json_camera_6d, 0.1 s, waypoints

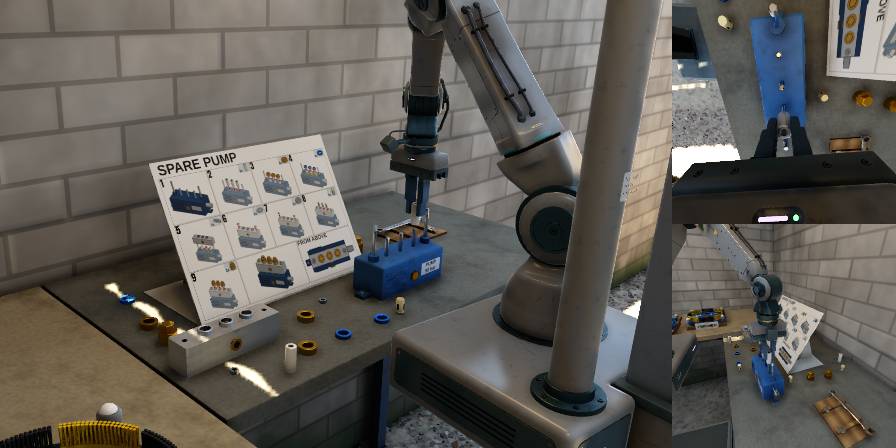R 162 -31 1428, -3 94 33, -71 -25 66, 16. Base. Camera 587, 4 -94 -33
{"arm": {"position": [0.162, -0.031, 1.428], "rotation": [-0.703, 0.217, -0.677, -0.710, -0.252, 0.657], "gripper": 0.016}, "base": [0.000, 0.000, 0.000]}

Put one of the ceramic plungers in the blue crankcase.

{"arm": {"position": [0.160, 0.000, 1.439], "rotation": [-0.703, 0.217, -0.677, -0.711, -0.254, 0.656], "gripper": 0.012}, "base": [0.000, 0.000, 0.000]}
